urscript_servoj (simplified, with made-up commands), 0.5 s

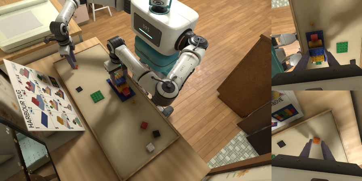R joints 96 52 -99 95 -87 86 -102, 491 -286 53, 0 0 -100, -59 -81 0, 41. L joints 92 20 -84 112 -86 95 -2, 354 31 92, -1 0 -100, 100 -8 -1, 63. Torso joints 266. Base. Camera 638 489 816, -36 -40 -84, -77 64 2
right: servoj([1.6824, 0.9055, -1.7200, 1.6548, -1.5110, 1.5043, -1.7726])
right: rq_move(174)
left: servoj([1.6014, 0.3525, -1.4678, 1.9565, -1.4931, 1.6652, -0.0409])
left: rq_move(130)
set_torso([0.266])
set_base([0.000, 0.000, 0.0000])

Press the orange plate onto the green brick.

right: servoj([1.6519, 0.9062, -1.7291, 1.6608, -1.5335, 1.4724, -1.7659])
left: servoj([1.5955, 0.3435, -1.4736, 1.9578, -1.5017, 1.6598, -0.0315])
left: rq_move(150)
set_base([0.000, 0.000, 0.0002])
